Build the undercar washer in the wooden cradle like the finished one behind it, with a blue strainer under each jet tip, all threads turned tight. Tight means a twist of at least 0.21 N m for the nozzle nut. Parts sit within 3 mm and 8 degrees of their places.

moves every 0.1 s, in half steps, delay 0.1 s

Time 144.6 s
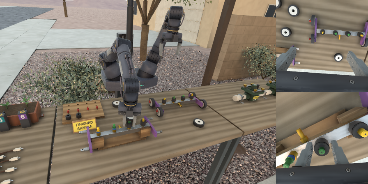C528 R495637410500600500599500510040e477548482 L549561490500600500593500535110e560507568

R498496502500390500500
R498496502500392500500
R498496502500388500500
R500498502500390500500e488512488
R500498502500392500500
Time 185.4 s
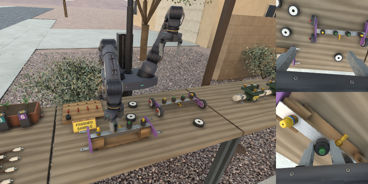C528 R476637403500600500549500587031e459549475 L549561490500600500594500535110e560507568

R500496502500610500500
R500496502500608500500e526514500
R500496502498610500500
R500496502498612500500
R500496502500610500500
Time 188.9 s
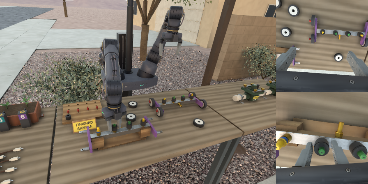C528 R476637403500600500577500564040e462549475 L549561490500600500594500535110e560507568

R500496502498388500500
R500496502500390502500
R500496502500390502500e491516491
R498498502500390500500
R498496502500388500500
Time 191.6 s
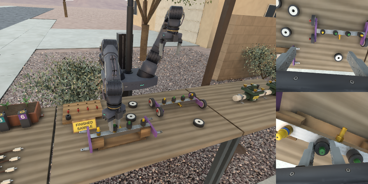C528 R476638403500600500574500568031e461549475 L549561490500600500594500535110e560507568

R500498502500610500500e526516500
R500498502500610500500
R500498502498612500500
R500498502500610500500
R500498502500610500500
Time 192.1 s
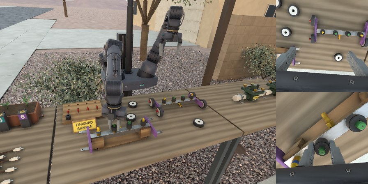C528 R476638403500600500595500470031e467549476 L549561490500600500594500535110e560507568

R500498502500610500500
R500498502500610500500
R500498502500612500500
R500498502500612500500e524522501
R500498502500584500500
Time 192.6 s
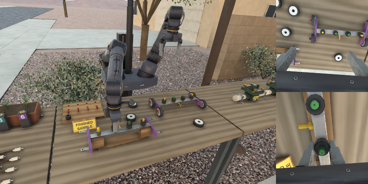C528 R476638403500600500521500402031e471551477 L549561490500600500594500535110e560507568

R500498502500542500500
hold
hold
R500498502500498500510
R500498502500500500509
hold
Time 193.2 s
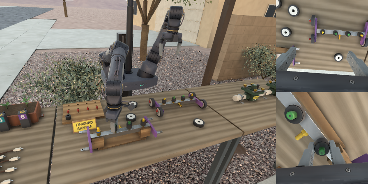C528 R476638403500600500483500401031e474552478 L549561490500600500594500535110e560507568

hold
hold
hold
R498494502498492500500
R498496502498452500500
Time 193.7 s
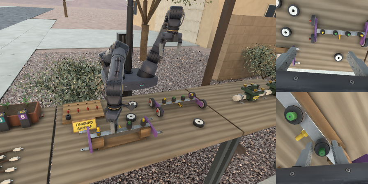C528 R476638403500600500483500401040e474552478 L549561490500600500593500535110e560507568

R500496502500410500500
R498496502500392500500
R500496502500392500500
R498496502500390500500
R498496502500392500500
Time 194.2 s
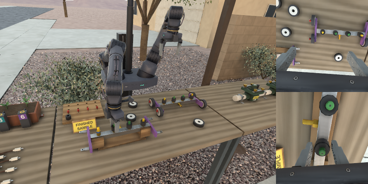C528 R476638403500600500564500423040e470550477 L549561490500600500594500535110e560507568

R500496502500388500500e489510492
R500496502500390500500
R500496502500390502500
R498496502500390500500
R498498502500390500500
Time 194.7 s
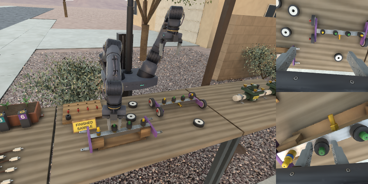C528 R476638403500600500599500517040e465549476 L549561490500600500594500535110e560507568

R498498502500390500500
R500496502500388500500
R500496502498388500500
R500496502498388500500
R500496502500392500500
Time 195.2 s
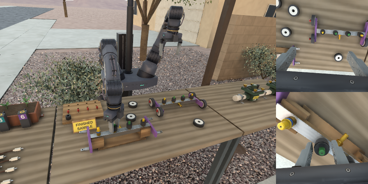C528 R476638403500600499535500594040e459549475 L549561490500600500594500535110e560507568

R500496502500390500500
R498496502500390500500
R500496502500392500500e491514491
R500496502498396500500
R500498502498436500500
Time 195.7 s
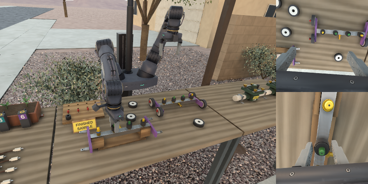C528 R476638403500600500437500577040e454549474 L549561490500600500594500535110e560507568

hold
R500496502500498500500
R500496502500500500460
hold
hold
hold
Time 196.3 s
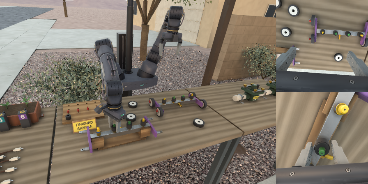C528 R476638403500600500423501564038e453549473 L549561490500600500593500535110e560507568

hold
hold
R500496502500508500500
R500496502500548500500
R500496502500588500500
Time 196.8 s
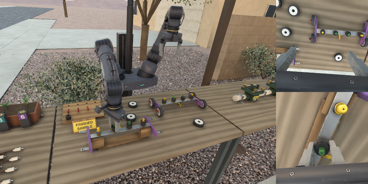C528 R476638403500600500428500569031e453549473 L549561490500600500594500535110e560507568

R500496502500606500500
R500496502500610500500
R500496502500610500500
R500496502500612500500
R500496502500610498500
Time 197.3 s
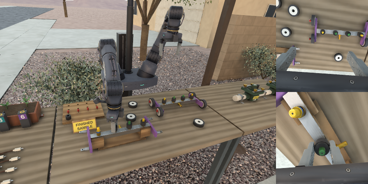C528 R476638403500600500520500598031e457549474 L549561490500600500594500535110e560507568

R500496502500610498500
R500496502500612500500
R500496502500610500500e528516500
R500496502500608500500
R500496502500612500500
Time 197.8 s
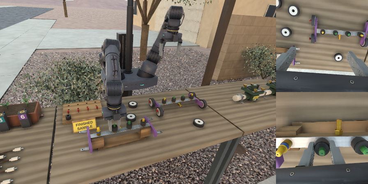C528 R476638403500600500595500532031e463549476 L549561490500600500593500535110e560507568

R500496502500610498500
R500496502500610498500
R500496502500612500500
R500496502500608500500
R500496502500610498500
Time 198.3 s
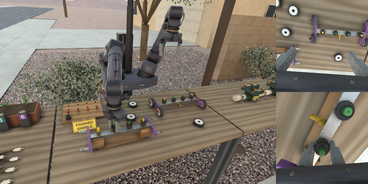C528 R476638403500600500575500434031e468550477 L549561490500600500594500535110e560507568

R500496502498612500500
R500496502498610500500e526520500
R500496502500602500500
R500496502500564500500
R500496502498522500500
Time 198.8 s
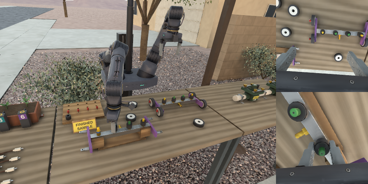C528 R476638403500600500487500401031e473552478 L549561490500600500594500535110e560507568

hold
hold
R500496502500500500510
R500496502500500500509
hold
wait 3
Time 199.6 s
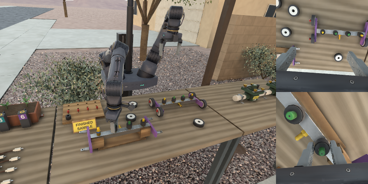C528 R476638403500600500483500401040e474552478 L549561490500600500594500535110e560507568

R498496502500492500500
R498496502500454500500
R498496502498414500500
R498496502498396500500
R500498502500390500500
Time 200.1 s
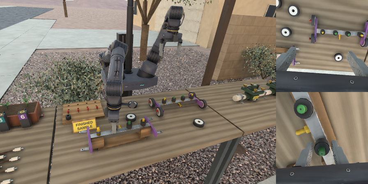C528 R476638403500600500517500402040e472551478 L549561490500600500593500535110e560507568

R500496502500390500500
R498496502500388500500
R498496502500390500500e489510492
R498496500500390500500
R500496502500388502500
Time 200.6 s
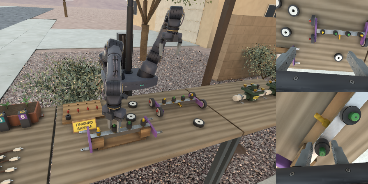C528 R476638403500600500594500465040e467550477 L549561490500600500594500535110e560507568

R500496502500390502500
R500498502500388500500
R498498502500392500500
R498496502500392500500
R500496502500390500500
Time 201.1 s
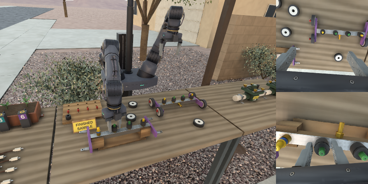C528 R476638403500600500577500564040e461549475 L549561490500600500594500535110e560507568

R500496502500388500500
R500496502500388500500
R500496502500390500500
R500498502500390500500
R500496502500392500500
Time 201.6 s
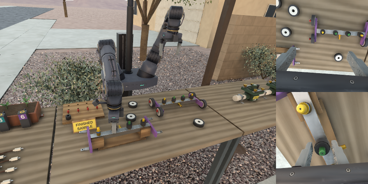C528 R476638403500600500482500598040e456550474 L549561490500600500594500535110e560507568

R498496502498396500500
R500496502498438500500
R501496504500478500500
R500496502
R498496502500500500460
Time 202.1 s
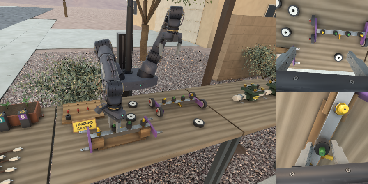C528 R476638403500600500423500564040e452550473 L549561490500600500594500535110e560507568

hold
hold
hold
hold
hold
R500496502500508500500
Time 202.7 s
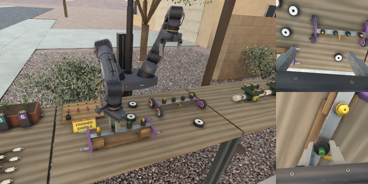C528 R476638403500600500423500564031e452550473 L549561490500600500594500535110e560507568

R500496502500548500500e518510497
R500496502500588500500
R500498502500606500500
R500496502500608500500
R500496502500610500500
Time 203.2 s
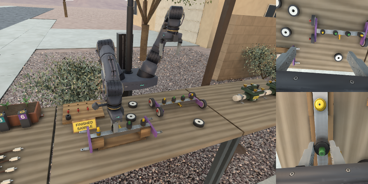C528 R476638403500600500468500595031e455549474 L549561490500600500594500535110e560507568

R500496502500610500500
R500498502500610500500
R500498502500610500500
R500496502500608500500
R500496502500610500500e527512502
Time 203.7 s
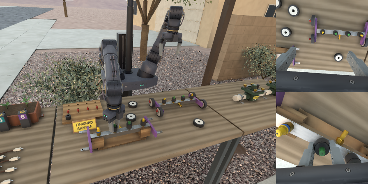C528 R476638403500600500566500576031e460549475 L549561490500600500594500535110e560507568

R500496502498596500500
R500496502498582500500
R500496502500566500500
R500496502500550500500
R500496502500536500500
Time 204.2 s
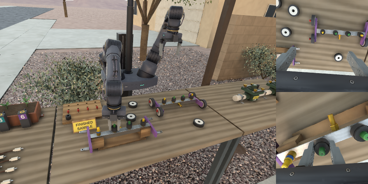C528 R476639403500600500600500500031e465550476 L549561490500600500594500535110e560507568

R500496502500526500500
R500496502500522500500
R500496502500522500500
R500496502500522500500
R500496502500522500500
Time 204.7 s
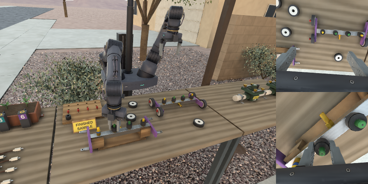C528 R476639403500600500596500473031e466550476 L549561490500600500594500535110e560507568

R500496502500520500500
R500496502500522500500
R500496502500522500500
R500496502500522500500
R500496502500522500500
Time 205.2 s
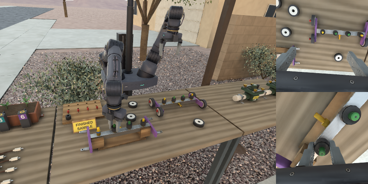C528 R476639403500600500589500454031e467550476 L549561490500600500594500535110e560507568

R500496502500522500500
R500496502500524500500
R500496502500524500500
R500496502500518500500
R500496502498512500500
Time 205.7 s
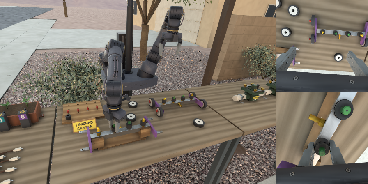C528 R476639403500600500578500437031e468550477 L549561490500600500594500535110e560507568

R500496502498508500500
R500496502500508500500
R500496502500508500500
R500496502500510500500
R500496502500514500500
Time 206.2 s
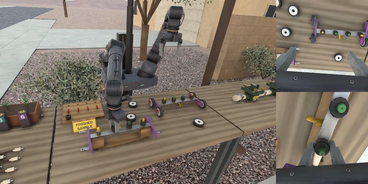C528 R476639403500600500572500431030e469550477 L549561490500600500594500535110e560507568

R500496502500520498500
R500498502500524498500
R500496502500494500500
hold
hold
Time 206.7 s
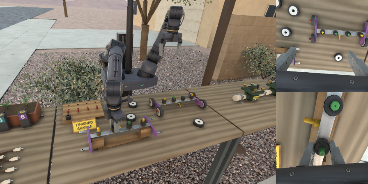C528 R476639403500600500566500425030e469551477 L549561490500600500594500535110e560507568

hold
hold
R500496502500498500512
hold
hold
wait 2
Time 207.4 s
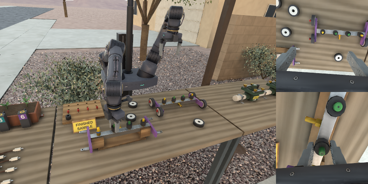C528 R476639403500600500568500427041e469550477 L549561490500600500594500535110e560507568

hold
R498494502
R498486502
R497472505
R489452508500494502500
R476442514500488502504
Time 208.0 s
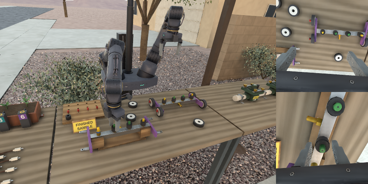C528 R476635403500600500569500427042e468549477 L549561490500600500593500535110e560507568

R455444525500480500500
R434450534500470500500
R421462540500466500500
R417474542500464500500
R411482545500464500500
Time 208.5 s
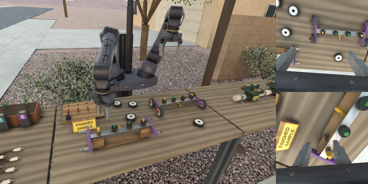C528 R460623411500600500584500447046e460535484 L549561490500600500594500535110e560507568

R410488547500464500500
R414496547500464502500
R411500545500464502500
R411504545502464500500
R410508545502462500500
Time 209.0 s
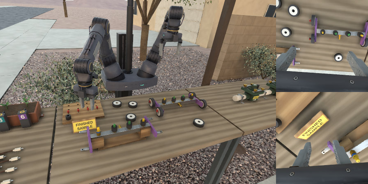C528 R435622423500600500598500478046e445524492 L549561490500600500594500535110e560507568

R413514545500462500500
R417520544500464500500
R417530544500464502500
R423538541500464502500
R430546536500466500500
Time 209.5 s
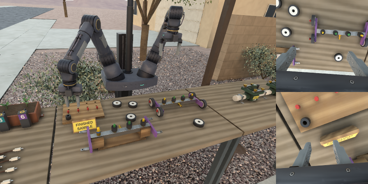C528 R412629435500600500599500513046e431521496 L549561490500600500594500535110e560507567

R442552531500468500500
R462550520500476500500
R478544513500484500500e490530469
R491530509500490500500e496526474
R497518507
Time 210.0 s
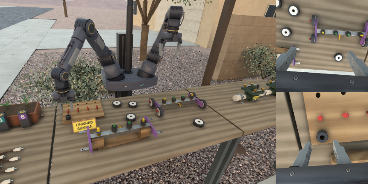C528 R400643441500600500593500536046e423526493 L549561490500600500594500535110e560507567

R498504502
R500498502
hold
hold
R500504502
R502512502
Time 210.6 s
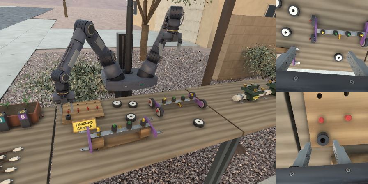C528 R400645441500600500593500537046e422528492 L549561490500600500594500535110e560507567

R502522502
R502530502
R502530502
R502524502
R501516504
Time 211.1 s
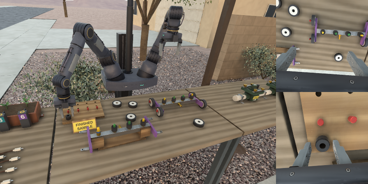C528 R400652441500600500593500537046e422532488 L549561490500600500594500535110e560507567

R501508504
hold
hold
R500496502498500500460
R500496502498500500460
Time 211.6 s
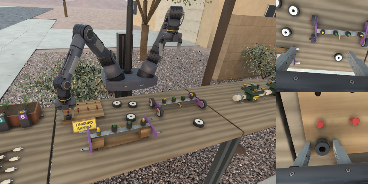C528 R400655441500600500593500537046e421533487 L549561490500600500594500535110e560507567

R500496502500500500460
hold
R502496502500500502462
hold
R500494502500500500500
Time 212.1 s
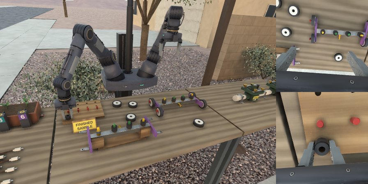C528 R400655441499600500593501537031e421533487 L549561490500600500594500535110e560507567

R500486502
R502476500500498500500
R510456497500492500500
R517440490500484500500
R529432480500476500500
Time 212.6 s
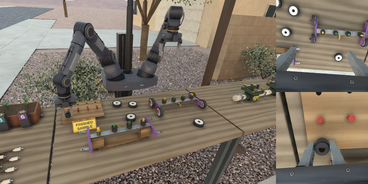C528 R401648440500600500591500541031e422531489 L549561490500600500594500535110e560507567

R542434470500470500500
R553442460500466500500
R562450455500464500500
R566458452500464500500
R566464450500464500500
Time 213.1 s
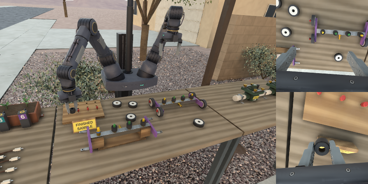C528 R415633430499600500575500566031e426526492 L549561490500600500594500535110e560507567

R568468450500464500500
R569472448500466500500
R567476448500466500500
R569480448500464500500
R571484447498464500500
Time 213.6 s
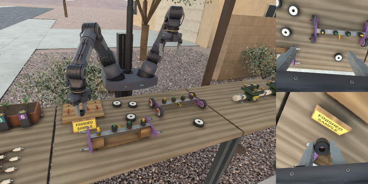C528 R433626415499600500548500588031e433530486 L549561490500600500594500535110e560507567

R569486448498466500500
R569490448500466500500
R564496452500468500500
R557502458500474498500
R544506467498482498500
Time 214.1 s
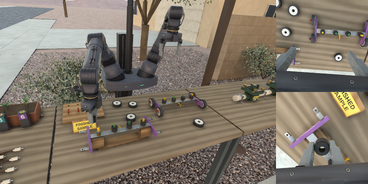C528 R452625400499600500518500598031e442542477 L549561490500600500594500535110e560507568

R529508478498488500500
R517504490500494500500
R508500497
R502498500
hold
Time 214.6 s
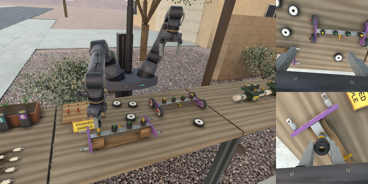C528 R457627396500600500511500599031e446551472 L549561490500600500594500535110e560507568

hold
hold
R500500502
R500506502498500500500
R499508504
R499506504
